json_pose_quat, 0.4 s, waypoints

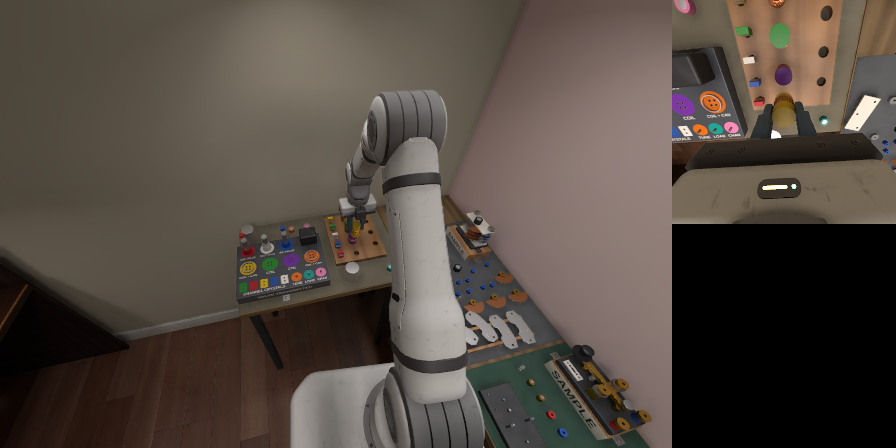R 616 5 852, 0 -1 -100, 12 -99 1, 30. Base. Camera 3 141 1528, 68 -8 -73, -11 -99 0
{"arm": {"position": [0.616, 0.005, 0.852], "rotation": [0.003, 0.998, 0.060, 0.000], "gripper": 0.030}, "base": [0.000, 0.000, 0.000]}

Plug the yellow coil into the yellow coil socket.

{"arm": {"position": [0.589, 0.169, 0.848], "rotation": [0.001, 0.998, 0.060, -0.001], "gripper": 0.019}}
